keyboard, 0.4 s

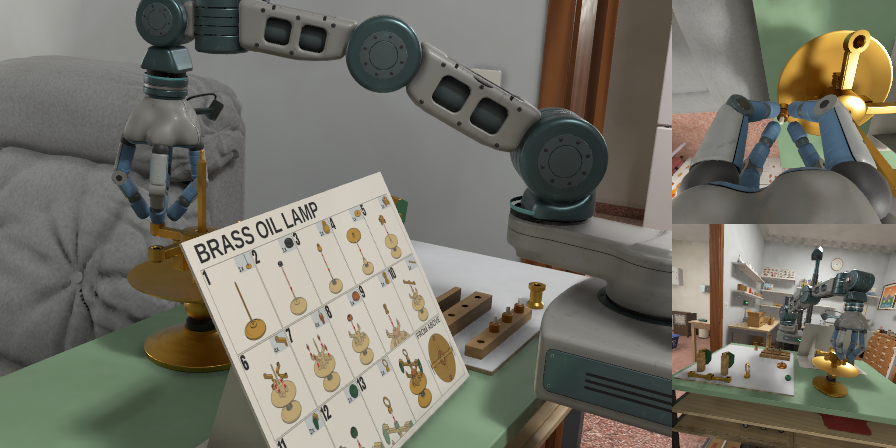R -237 306 1171, -7 100 2, 12 3 -99, 22, tips 0 -20 157, 20 0 157, 0 20 157, -20 0 157. Base. Camera 498, 1 26 96, 100 -4 0

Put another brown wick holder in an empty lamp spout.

> d9 r48 w8
